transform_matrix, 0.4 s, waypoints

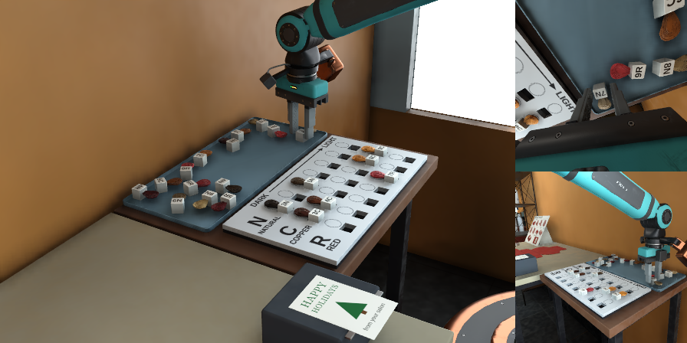R 605 -257 28, 0 0 -100, 84 -54 0, 33. Base. Camera 408 996 589, 21 -86 -46, -98 -22 -3
matrix: 0.543 0.840 0.000 0.605 0.840 -0.543 -0.001 -0.257 -0.001 0.001 -1.000 0.028; gripper: 0.033
base: 0.000 0.000 0.000

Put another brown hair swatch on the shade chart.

matrix: 0.542 0.840 -0.002 0.606 0.840 -0.542 0.000 -0.256 -0.001 -0.001 -1.000 0.032; gripper: 0.011
